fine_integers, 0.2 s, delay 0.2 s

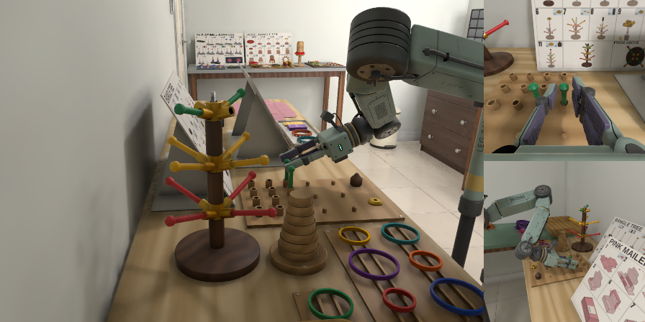R 456 -435 64, 77 -48 -41, -53 -85 0, 27. Base. Camera 1105 224 399, -57 -75 -34, -80 60 0
45563,-43510,6411,23227,-6677,15029,2746,0,0,0

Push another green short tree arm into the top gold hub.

45671,-43506,6413,23243,-6660,14992,47,1,-1,0
